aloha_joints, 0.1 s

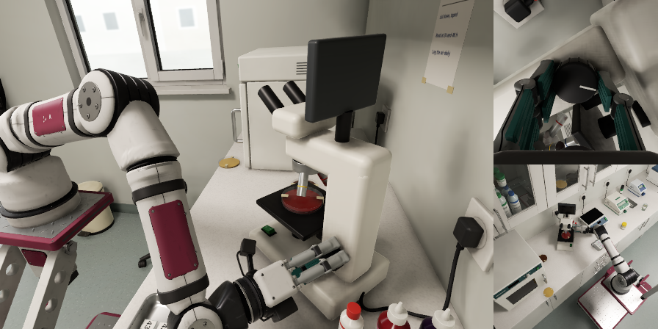R joints 100 70 -23 83 126 91 -24, 120 -712 1021, 66 -75 -2, 37 35 -86, 47. Torso joints 496. Camera -247 -666 1390, 87 21 -45, 21 -98 -6
[1.747, 1.221, -0.406, 1.455, 2.197, 1.596, -0.423, 0.39, 0.496]

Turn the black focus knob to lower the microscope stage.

[1.744, 1.217, -0.407, 1.464, 2.203, 1.592, -0.437, 0.49, 0.496]
